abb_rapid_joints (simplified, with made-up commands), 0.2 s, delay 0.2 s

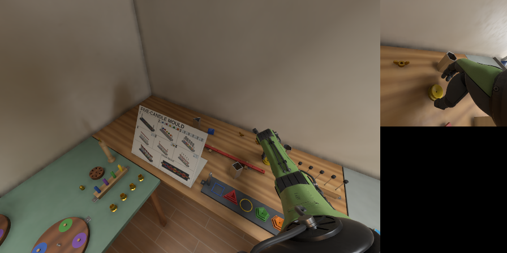R joints 23 40 49 -72 83, 433 -630 834, 0 0 -100, -17 -99 0, 60, tips 15 9 124, 24 85 125, 6 85 125, -10 41 66. Torso joints 787. Base. Camera 126 -31 1547, 67 -27 -69, -37 -93 0
MoveAbsJ [22.5,40.3,48.7,-72.2,83.3], v10, fine, tool0;
g_MoveTo 60.4;
Set_thumb [14.7,9.1,124.5];
Set_index [23.6,84.5,125.2];
Set_middle [6.1,84.5,125.3];
Set_ring [-9.9,40.6,65.8];
Set_torso [787.0];
Set_base [0.0,0.0,0.0];

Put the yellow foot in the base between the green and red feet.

MoveAbsJ [22.2,40.5,49.8,-73.2,83.4], v100, fine, tool0;
g_MoveTo 60.7;
Set_thumb [14.8,8.8,124.5];
Set_index [23.5,84.7,125.1];
Set_middle [6.1,84.7,125.3];
Set_ring [-9.9,40.5,65.4];
Set_torso [748.0];
